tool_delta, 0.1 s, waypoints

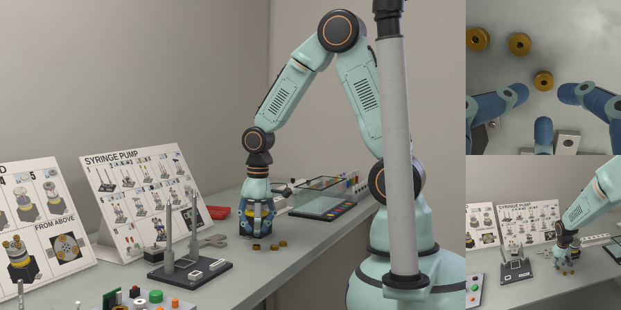R 71 382 1282, 0 100 1, -88 0 -48, 30, tips 0 -23 146, 20 12 147, -20 12 147. Base. Camera 1340, 0 13 99, 100 -1 0

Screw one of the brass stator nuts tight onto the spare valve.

R500500508500500501502t500499500i501501500m499501500 B500500500
